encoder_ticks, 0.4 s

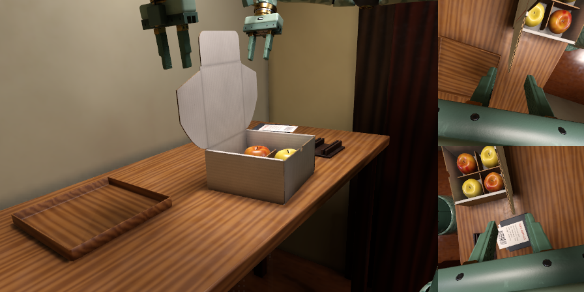R joints 96 18 -81 38 141 -107 -34, 635 -151 311, -1 42 -91, 100 -1 -2, 42. L joints 102 14 -91 28 137 -119 -36, 639 237 321, -3 -8 -100, -100 0 3, 42. Torso joints 380. Base. Camera 174 809 352, 52 -80 -29, -85 -53 -6
3141,2253,1130,2486,3650,831,1663,42,3206,2213,1018,2363,3612,691,1642,42,380,0,0,2048

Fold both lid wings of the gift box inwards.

3097,2237,1132,2495,3602,891,1640,42,3161,2229,1021,2405,3566,755,1624,42,380,0,0,2048
